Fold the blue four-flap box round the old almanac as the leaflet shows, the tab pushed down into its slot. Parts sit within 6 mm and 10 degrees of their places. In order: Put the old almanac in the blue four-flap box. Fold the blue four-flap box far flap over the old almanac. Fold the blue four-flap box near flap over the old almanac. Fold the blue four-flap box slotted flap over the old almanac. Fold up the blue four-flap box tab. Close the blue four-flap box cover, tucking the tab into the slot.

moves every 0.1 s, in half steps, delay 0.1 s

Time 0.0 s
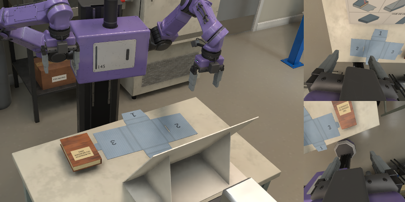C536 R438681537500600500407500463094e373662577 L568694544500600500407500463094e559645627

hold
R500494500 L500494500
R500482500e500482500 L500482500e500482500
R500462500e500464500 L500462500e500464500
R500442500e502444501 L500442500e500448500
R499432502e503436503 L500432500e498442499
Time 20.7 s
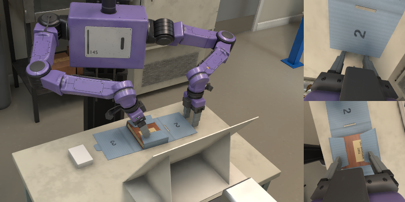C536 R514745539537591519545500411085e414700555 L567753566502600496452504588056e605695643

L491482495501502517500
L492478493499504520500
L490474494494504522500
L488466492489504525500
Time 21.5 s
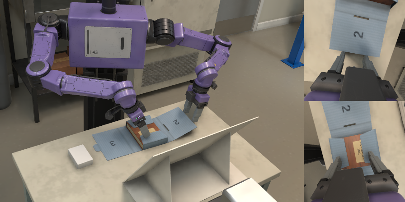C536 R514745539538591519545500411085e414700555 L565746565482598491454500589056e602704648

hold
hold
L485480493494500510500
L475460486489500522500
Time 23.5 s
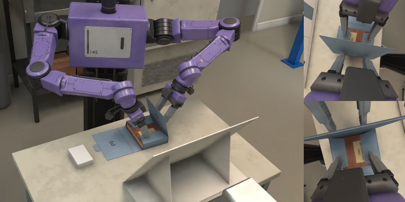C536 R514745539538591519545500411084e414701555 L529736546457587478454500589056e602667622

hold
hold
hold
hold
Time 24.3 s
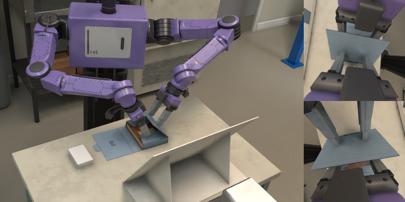C536 R513743538538591519545500411085e413700555 L525738544456587477454500589056e600665618

R429488463496510510500e450480496 L482528490
R409502453493518523494e450474496 L485522493
R397516445491524532500e452470498 L490520494
R391520443489528538494e460466497 L494520498
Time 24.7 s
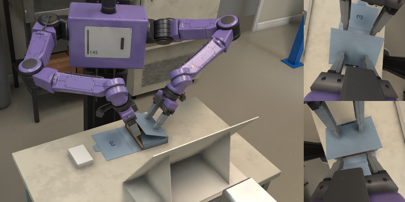C536 R501742532531594514538501408072e406696554 L523742543456587477454500589056e599664614

R389522441487528539500e464466498 L497522497
R388524440487530539494e466466500 L498522499
R388524440489530541500e473470501
R394522442490536539500e477472502
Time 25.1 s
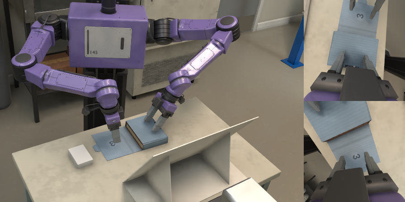C536 R484745523513599504523501403060e400691554 L522744543456587477454500589056e598664613

R422516456495566530500e486472501
R456510475498602517500e497464497
R484504488499632507500e503462497
R495502496500646503500e503458500
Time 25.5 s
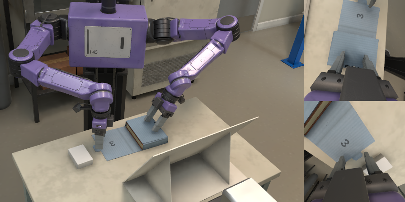C536 R474747518500600500479500402060e399687554 L522744543456587477454500589056e598664613

R500500497502652501500e506462500
R500502497501646498500
R500512497501608498500
R501522498
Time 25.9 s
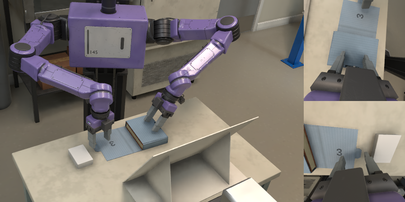C536 R474748518500600499417500444060e399681554 L522744543456587477454500589056e598664613

R501522498500526500500
R501514498500508500500
hold
hold
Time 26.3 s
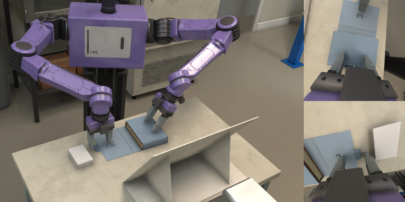C536 R474750518500600500411500454060e400681554 L522744543456587477454500589056e598664613

hold
hold
hold
R500502497
hold
R501502496
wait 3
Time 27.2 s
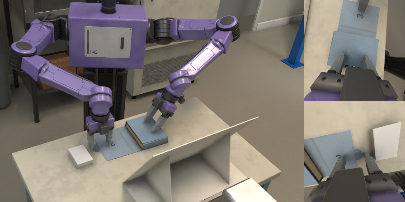C536 R474750518500600500411500454060e400681554 L522744543456587477454500589056e598664613

hold
R500514500505492494500e489522501
R503526503509486487500
R506526505509486487500
R510518506
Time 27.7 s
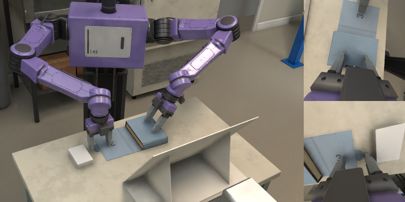C536 R474753518505600503414506449060e398685554 L522744543456587477454500589056e598663613

R513506506
R516506506500498497500
R516506506490500494500
R512504505481502489500
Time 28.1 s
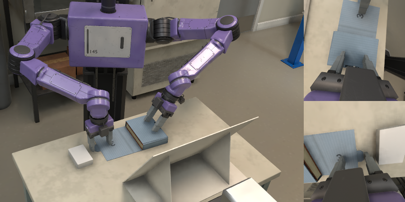C536 R476753519506600502415506448061e398685554 L522744543456587477454500589056e598663613

R510502501481514489500
R511502499487524494500e490494502
R511500499498522506500e522492496
R511500499504512517500e543492493
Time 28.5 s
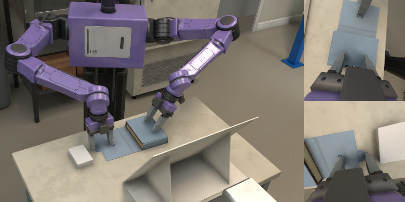C536 R476753518508599492411503455061e396683555 L522744543456587477454500589056e598664613

R510496504506500526500
R509494505508494528500
R505500504509494514500
R495504496512496495500
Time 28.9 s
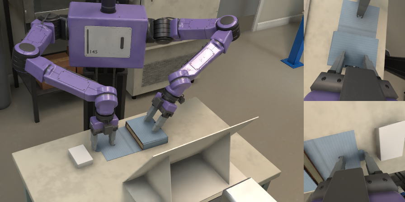C536 R477752519494600496411493455060e405681554 L522744543456587477454500589056e598663613

R491508495513498482500
R494508495510500482500
R503504500504500493500
R509500502498500506500
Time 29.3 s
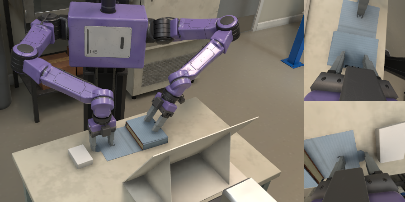C536 R476753518502600501411502454061e401683554 L522744543456587477454500589056e598663613

R510498504493500515500
R510494504490500521500e537488497
R510492504490500521500e538484499
R512494505490500518500e538486499
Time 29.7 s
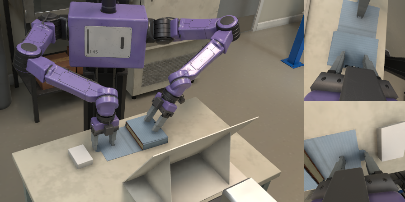C536 R478752519493600497412493454060e406681553 L522744543456587477454500589056e598664613

R515496505493500515500e534486500
R518496507492500512500
R519498509
R519500509499500504500
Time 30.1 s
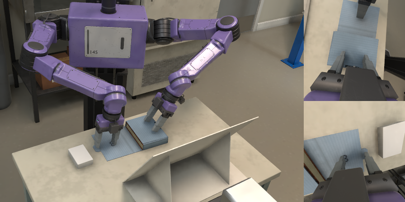C536 R480752520486599493412484454060e411679553 L522744543456587477454500589056e598664613

R518504507504500495500
R516506506508500488500
R515508505511500481500
R510506504511498478500
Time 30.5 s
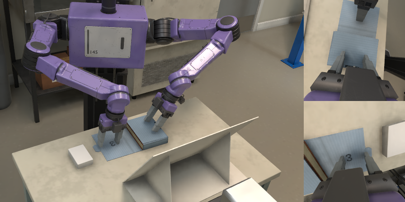C536 R483752522490599495412489454060e411680553 L522744543456587477454500589056e598664613

R500496497510490482500
R487482491508480488500e465508501
R457470476504470493500e451506502
R437468466504456495500e437508506
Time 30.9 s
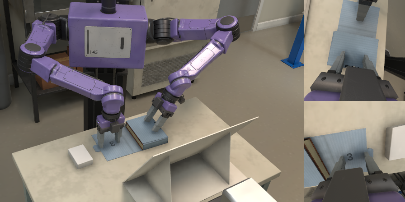C536 R481750521498600500415498447060e406682553 L522744543456587477454500589056e598664613

R441474467503426497500e445516505
R462486477501392498500e466522502
R485496490500366500500e485530503
R495500496500352500500e493534502
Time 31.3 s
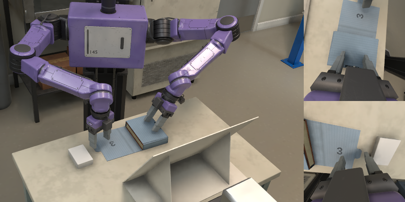C536 R474747517500600500449500414060e399685554 L522744543456587477454500589056e598664613

R500502497500348500500
R497502497500352500500e499536502
R490510494500382500500
R479518487500418500500
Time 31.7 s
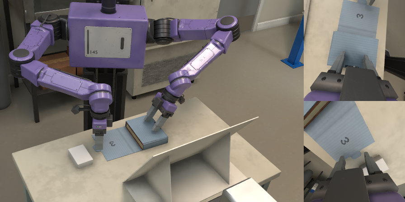C536 R474747517500600500524500403060e399690554 L522744543456587477454500589056e598664613

R472526484500448500500
R469530481500464500500
R478522486
R487514491500488500500
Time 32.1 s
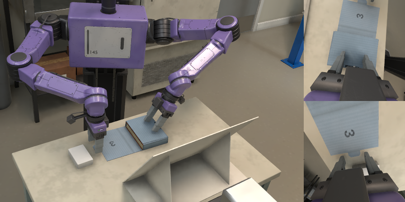C536 R469751515500600500548500412060e396693555 L522744543456587477454500589056e598664613

hold
R500502497
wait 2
R511492502500510500500e506500500
R520482507500518500500e514494496
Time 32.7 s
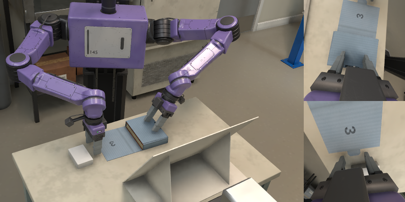C536 R469751514500600500549500413060e396694555 L522744543456587477454500589056e598664613

R529474512500526500500
R531474513500536500500
R523482510500568500500e515472495
R515490505500602500500e512468495
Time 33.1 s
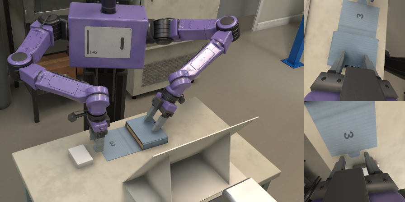C536 R473748516500600500536500407060e398691555 L522744543456587477454500589056e598664613

R506496500500632500500e505464497
R501498498500646500500e505464497
R501500498500652500500
R501504498500648500500e503468500
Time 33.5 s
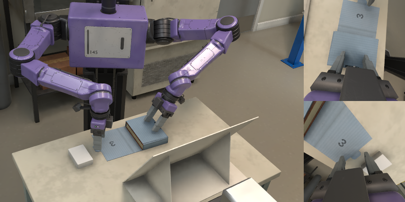C536 R474747517500600500471500404060e399685554 L522744543456587477454500589056e598664613

R503518500501624498500
R504534501501592498500
R505544504505556494500
R506542505508530491500
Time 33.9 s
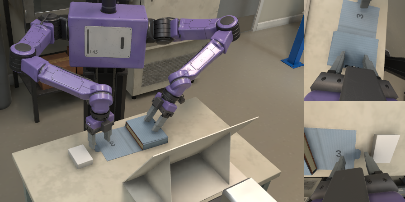C536 R474749517500600500419500442060e400683554 L522744543456587477454500589056e598664613

R505532504508514491500
hold
hold
hold
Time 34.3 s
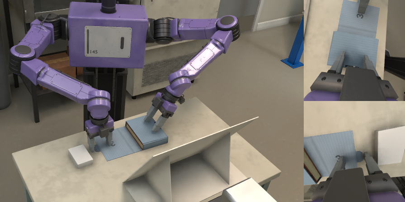C536 R475753518504600502414505450060e399685554 L522744543456587477454500589056e598663613

hold
R506508500501506498500
R511508502501510498500
R513506503501510498500
R513506506
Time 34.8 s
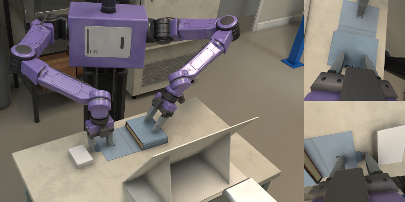C536 R475753517503600502412504453061e400684554 L522744543456587477454500589056e598664613

R513506506
R512504505
hold
hold
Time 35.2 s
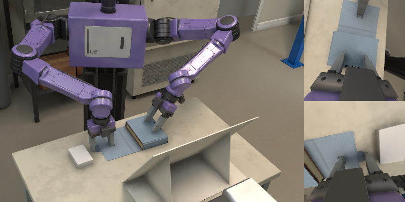C536 R476753518503600502411504454061e401684554 L522744543456587477454500589056e598664613

hold
R507502504501500498500
R507500504499500502500e504506498
R507498504498500506500
R507496504495500509500
R507494504494500513500
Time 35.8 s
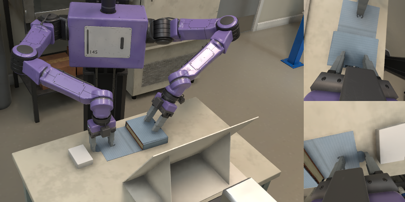C536 R476753518501600500411501454061e402684554 L522744543456587477454500589056e598664613

R510494504493498515500
R510494504493498518500
hold
hold
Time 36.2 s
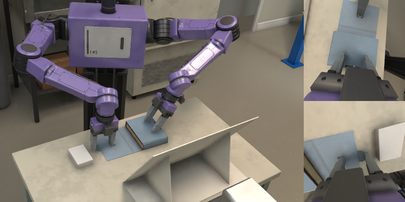C536 R477752518492600496411491454061e406681553 L522744543456587477454500589056e598664613

hold
R501500498500500500500
hold
hold
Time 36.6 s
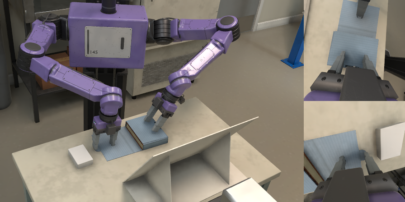C536 R478752519491599496412490454060e407681553 L522744543456587477454500589056e598664613

R491502495504500490500
R485504493510500479500
R484508491512500476500
R490512494511500478500
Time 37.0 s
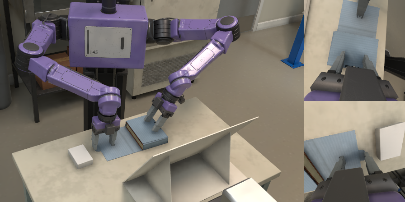C536 R476752518496600498411496454060e402682554 L522744543456587477454500589056e598664613

R500512500
R509508502504500493500
R512504505
R513504506e508508497
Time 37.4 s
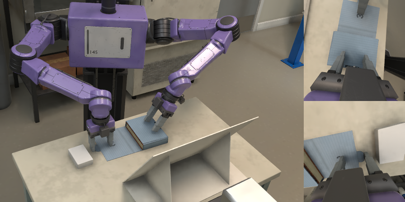C536 R476753518504600501411504454061e400684554 L522744543456587477454500589056e598664613

Re506510500
hold
hold
hold
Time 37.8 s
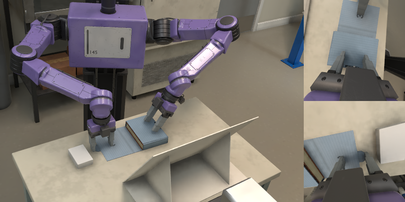C536 R476753518503600501411503454062e401685554 L522744543456587477454500589056e598664613

R510502504
R510500504501500498500
R510500504500500503500
R510498504499500504500
R510496504496500507500
R510496504495500509500
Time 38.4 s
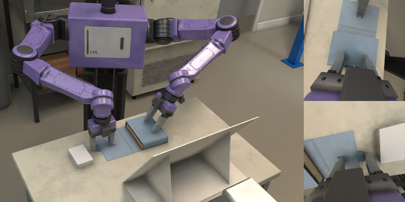C536 R476753518501600500411501454062e402684554 L522744543456587477454500589056e598664613

R510496504494500510500
R512496505495500512500
R512496505495500512500
R512498505496500510500
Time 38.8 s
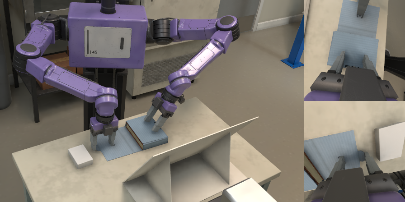C536 R477752519494600497411493454062e406681553 L522744543456587477454500589056e598664613

R510502504496500507500
hold
R506504502
hold
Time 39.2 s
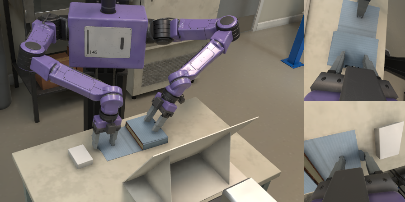C536 R478752519489599495412488454061e408680553 L522744543456587477454500589056e598664613

hold
hold
R506502500500500500500
R510500501497500503500
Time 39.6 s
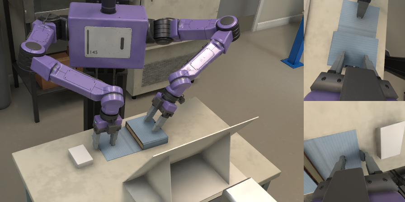C536 R478752519489599495412488454061e408680553 L522744543456587477454500589056e598664613

R515500505498500506500
R516498506496500507500
R518500507498500506500
R520500507
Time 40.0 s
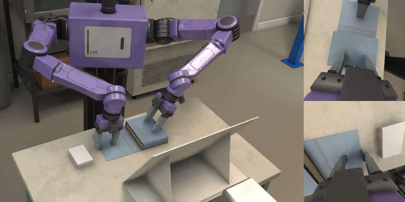C536 R480752520487599493412485455060e411679553 L522744543456587477454500589056e598664613

R520502507503500497500e504510501
R518504507508500488500
R515508505511500481500
R509508502512498476500
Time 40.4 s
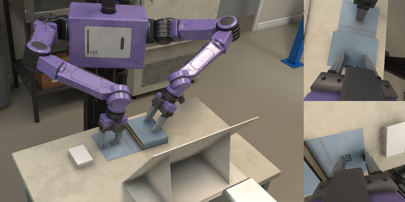C536 R483752522489599495412487454060e412681553 L522744543456587477454500589056e598664613

R500496497510490482500
R487482491506480490500
R459470477504470493500
R438468465502456494500e441500504
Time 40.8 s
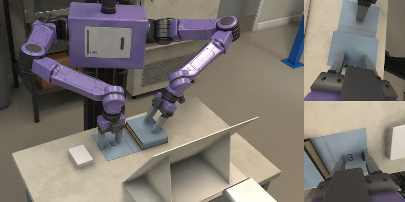C536 R482751521498600499414498449060e406682553 L522744543456587477454500589056e598664613

R441476467503426497500e446518504
R460488479501392498500e466528502
R482496490502366501500e485536503
R495500496500352500500e493538502
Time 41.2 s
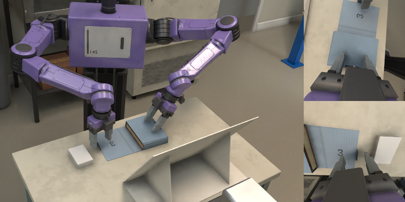C536 R474747517500600500441500419060e399685554 L522744543456587477454500589056e598664613

R500500497500348500500
R498502496500352500500e497538503
R488512492500382500500
R479520487500418500500
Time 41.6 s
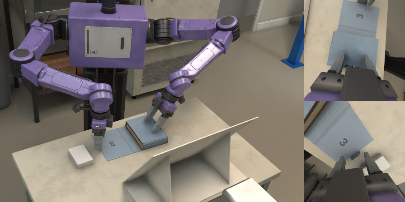C536 R474747517500600500516500401060e399690554 L522744543456587477454500589056e598664613

R472526484500448500500
R470528482500464500500
R478522486500478500500
hold
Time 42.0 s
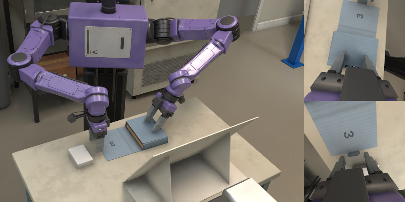C536 R470750515500600500546500411060e396694555 L522744543456587477454500589056e598664613

hold
hold
hold
R501512498500496500500
R504522501
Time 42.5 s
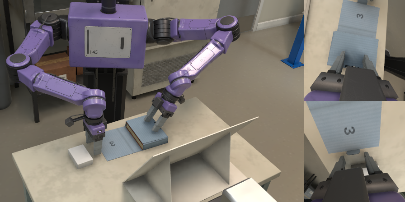C536 R469751514500600500549500413060e396694555 L522744543456587477454500589056e598664613

R509522502501494498500
R513516506
R516508506e511512499
R518506507
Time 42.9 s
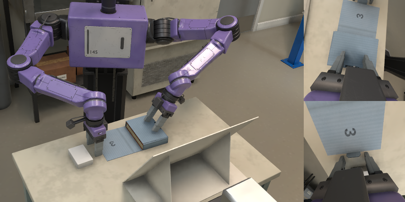C536 R470754515500600500551500414060e397695555 L522744543456587477454500589056e598664613

R516506506
hold
hold
R512504505500500497500
R512502505497500495500
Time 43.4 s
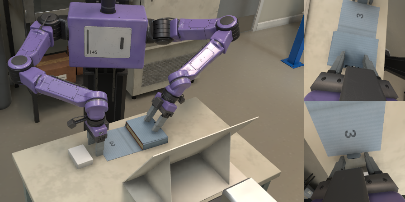C536 R470754515500600500551500414060e397696555 L522744543456587477454500589056e598664613

R512502505495500493500
R512500505494502492500
R510502506495510493500
R510500506497518495500
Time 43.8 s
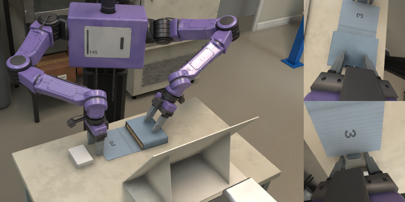C536 R471753515502600496550496413060e396696556 L522744543456587477454500589056e598664613

R509498505502518494500
R509492505507510495500
R512488505511502494500
R515482505515498492500
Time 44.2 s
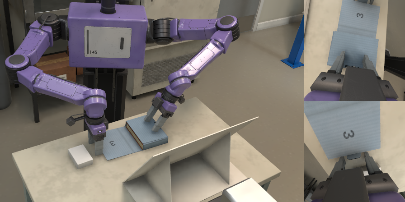C536 R471753515503600498544497410060e395695556 L522744543456587477454500589056e598664613

R516478506515496486500
R516472506516496482500
R519464506517496475500e485508505
R520462507515498473500
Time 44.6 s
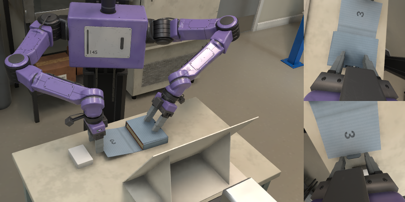C536 R471749516510599505546500411060e394695556 L522744543456587477454500589056e598664613

R518472507511500478500
R513484506
R510494504504500493500
hold
